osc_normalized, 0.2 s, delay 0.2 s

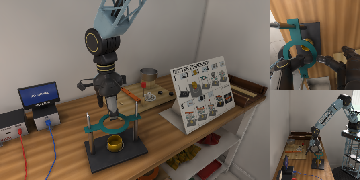R 730 -37 139, -6 0 -100, 64 -77 -4, 8, tips 0 -17 158, 30 94 176, 0 14 161, -30 94 177. Camera 465 406 520, 32 -82 -47, -93 -37 2

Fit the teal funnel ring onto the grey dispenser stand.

[0.000, 0.000, -0.009, 0.000, 0.000, 0.000, 1.00, 0.000, 0.000, 0.000, 0.000, 0.000, 0.000, 0.000, 0.000, 0.000, 0.000, 0.000, 0.000]
